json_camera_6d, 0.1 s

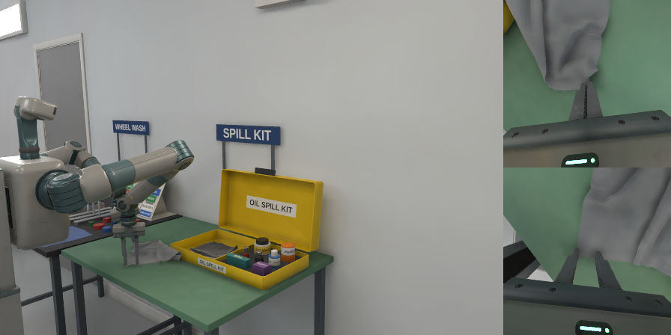R -518 406 1796, 2 99 15, 97 -5 23, 37. L -567 347 2017, 25 93 26, -89 33 -33, 2. Base. Camera 697, -1 -99 -16
{"right": {"position": [-0.518, 0.406, 1.796], "rotation": [-0.234, -0.140, 0.962, 0.972, -0.054, 0.229], "gripper": 0.037}, "left": {"position": [-0.567, 0.347, 2.017], "rotation": [0.393, 0.148, -0.908, -0.886, 0.326, -0.331], "gripper": 0.002}, "base": [0.000, 0.000, 0.000]}

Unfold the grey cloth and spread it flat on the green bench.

{"right": {"position": [-0.518, 0.412, 1.797], "rotation": [-0.234, -0.142, 0.962, 0.972, -0.055, 0.229], "gripper": 0.037}, "left": {"position": [-0.567, 0.347, 2.017], "rotation": [0.394, 0.147, -0.907, -0.885, 0.326, -0.332], "gripper": 0.000}, "base": [0.000, 0.000, 0.000]}
